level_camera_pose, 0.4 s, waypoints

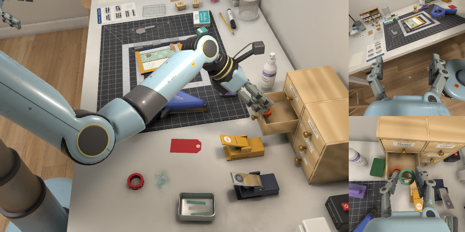R 177 618 585, 68 73 -3, 11 -15 -98, 43. L -600 595 1083, 90 43 -7, -19 23 -95, 104. Camera 767, -6 75 66, 100 8 0
R544655396568573497511485402043 L350649521590543493481523405104

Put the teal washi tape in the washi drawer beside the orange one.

R552655398565576497512486402037
